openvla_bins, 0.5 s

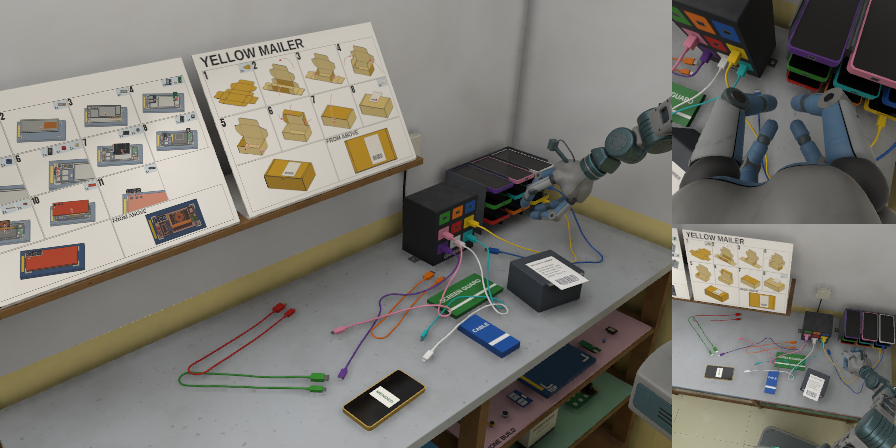R 488 -47 1631, -60 48 64, 79 25 56, 33, tips 0 -26 157, 26 0 158, 0 26 157, -26 0 157. Base. Camera 854, -1 -88 -47

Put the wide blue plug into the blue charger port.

100 176 123 128 108 118 52 128 128 128 128 128 128 128 128 128 128 128 128 128 128 128
